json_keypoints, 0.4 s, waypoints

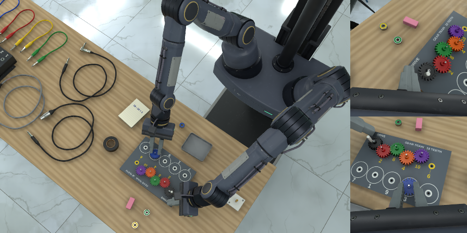R 568 -210 47, 53 23 -81, 38 -92 0, 19. L 691 -52 34, 34 -51 -79, -83 -56 0, 0. Base. Camera 876 71 1338, -33 -21 -92, -57 82 1
{"right": {"points": [504.4, -237.0, 145.2, 561.1, -192.1, 47.5, 575.9, -227.9, 47.4]}, "left": {"points": [650.1, 8.6, 128.7, 682.2, -57.9, 33.6, 698.8, -46.8, 33.5]}, "base": [0.0, 0.0, 0.000]}

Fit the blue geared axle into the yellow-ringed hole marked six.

{"right": {"points": [504.9, -235.9, 143.8, 565.0, -200.8, 45.6, 572.5, -219.4, 45.6]}, "left": {"points": [650.1, 8.6, 125.5, 681.6, -57.6, 30.0, 698.5, -46.4, 29.9]}, "base": [0.0, -0.1, 0.000]}
